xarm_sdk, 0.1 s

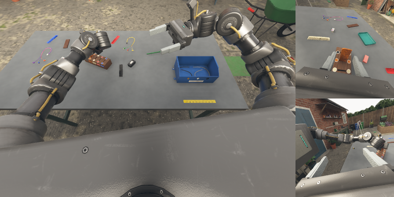R 481 -105 1171, -20 97 -10, 98 20 2, 110. L 761 296 963, 48 67 -57, 80 -59 -2, 51. Base. Camera 112 -9 1423, 44 -7 -90, -15 -99 0
right.set_servo_cartesian([481.4, -105.2, 1171.2, 169.3, -83.9, 112.2])
right.set_gripper_position(850)
left.set_servo_cartesian([761.2, 295.7, 962.5, -177.9, -55.5, 51.7])
left.set_gripper_position(397)
base.move(0.0, 0.0, 0.0)

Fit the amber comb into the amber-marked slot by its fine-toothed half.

right.set_servo_cartesian([481.2, -105.0, 1171.3, 169.1, -83.9, 112.3])
left.set_servo_cartesian([749.8, 279.2, 978.3, -177.9, -55.5, 51.8])
left.set_gripper_position(428)
